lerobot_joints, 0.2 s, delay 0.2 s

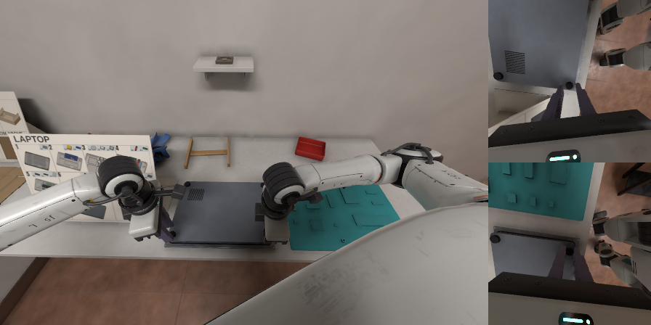R joints 50 50 -75 136 -119 96 -164, 283 -172 857, 0 0 -100, -90 43 0, 20. L joints 73 30 -87 106 -106 88 157, 407 93 868, 0 0 -100, -99 15 0, 31. Torso joints 399. Base. Head -24 47. Camera 143 -32 1368, 62 -28 -73, -41 -91 0
{"right_j1.pos": 50.5, "right_j2.pos": 49.8, "right_j3.pos": -74.5, "right_j4.pos": 136.2, "right_j5.pos": -118.7, "right_j6.pos": 96.4, "right_j7.pos": -163.6, "right_grip.pos": 15, "left_j1.pos": 72.5, "left_j2.pos": 30.0, "left_j3.pos": -87.3, "left_j4.pos": 106.1, "left_j5.pos": -106.2, "left_j6.pos": 88.4, "left_j7.pos": 157.1, "left_grip.pos": 24, "t1.pos": 399.1, "forward.pos": 0.0, "left.pos": 0.0, "turn_left.pos": 0.0, "pan.pos": -24.1, "tilt.pos": 46.9}

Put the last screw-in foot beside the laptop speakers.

{"right_j1.pos": 50.2, "right_j2.pos": 50.2, "right_j3.pos": -75.4, "right_j4.pos": 135.6, "right_j5.pos": -119.6, "right_j6.pos": 95.3, "right_j7.pos": -166.5, "right_grip.pos": 12, "left_j1.pos": 70.3, "left_j2.pos": 29.5, "left_j3.pos": -87.5, "left_j4.pos": 104.8, "left_j5.pos": -108.3, "left_j6.pos": 87.5, "left_j7.pos": 164.9, "left_grip.pos": 25, "t1.pos": 399.1, "forward.pos": 0.2, "left.pos": 0.0, "turn_left.pos": 0.0, "pan.pos": -24.0, "tilt.pos": 46.9}
